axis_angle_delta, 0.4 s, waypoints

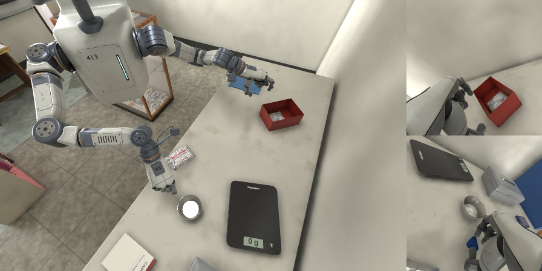R 483 113 884, 1 0 -100, 98 22 1, 12, tips 17 27 107, 18 64 108, 6 44 68, -10 41 60, -21 41 54. L 243 563 1003, 15 31 -94, -25 -91 -33, 41, tips 15 -8 116, 15 -85 118, 6 -44 74, -10 -40 66, -22 -39 60. Camera 762 184 1533, -57 13 -81, 27 96 -4

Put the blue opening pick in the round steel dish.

right position: 3.9 1.9 2.5; rotation: 0.42 -0.78 0.47 14.4; gripper: 1.0; thumb: 0.0 0.1 -0.1; index: 0.0 -0.2 -0.1; middle: 0.0 0.0 0.0; ring: 0.0 0.0 0.0; little: 0.1 0.0 0.0
left position: 0.0 0.0 0.0; thumb: 0.0 0.0 0.0; middle: 0.0 0.0 -0.1; ring: 0.0 0.0 0.0; little: 0.0 0.0 0.0
